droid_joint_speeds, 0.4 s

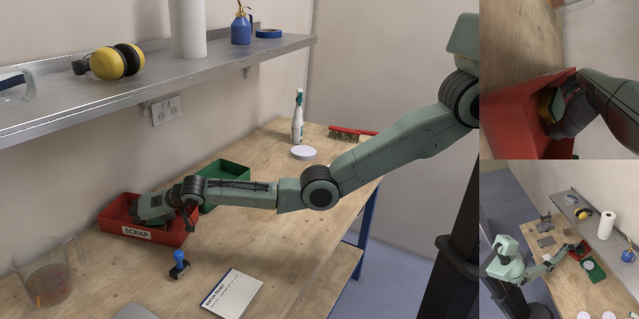R joints -74 45 46 -29 -43 -13, 394 764 29, 63 3 -78, 4 100 7, 82, tips 19 5 149, 28 106 150, 5 107 150, -16 101 146. Torso joints 684. Camera -588 652 742, 87 -15 -46, -17 -98 0

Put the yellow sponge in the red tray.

[0.00, -0.01, 0.15, 0.07, -0.12, -0.09, 0.30, 0.001, 0.003, 0.000, 0.000, 0.000, 0.000, 0.000, -0.003, 0.001, 0.000, 0.000, 0.000, 0.000]
